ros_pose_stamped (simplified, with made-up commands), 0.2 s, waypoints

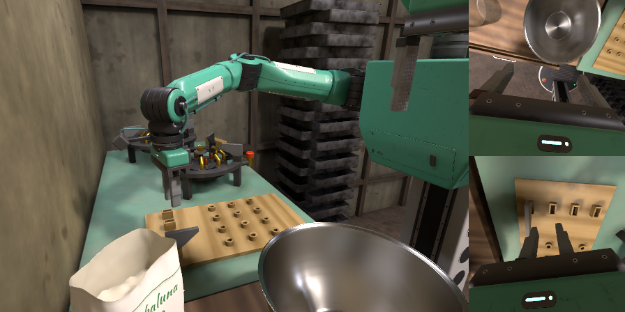R 739 -113 136, 0 0 -100, 17 -99 0, 30. L 507 278 377, 0 0 -100, 0 -100 0, 110. Base. Camera 828 445 420, -38 -87 -32, -92 40 0
right_pose: {position: {x: 0.7394, y: -0.1132, z: 0.1358}, orientation: {x: 0.996, y: 0.084, z: -0.001, w: 0.001}}
right_gripper: {position: 0.0297}
left_pose: {position: {x: 0.5069, y: 0.2785, z: 0.3770}, orientation: {x: 1.000, y: 0.000, z: -0.001, w: 0.000}}
left_gripper: {position: 0.1100}
base: {forward: 0.0000, left: 0.0000, turn_left: 0.000}

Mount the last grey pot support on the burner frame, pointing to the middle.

right_pose: {position: {x: 0.7457, y: -0.0727, z: 0.1137}, orientation: {x: 1.000, y: -0.029, z: 0.002, w: 0.004}}
left_pose: {position: {x: 0.5070, y: 0.2790, z: 0.3767}, orientation: {x: 1.000, y: 0.000, z: -0.001, w: 0.000}}
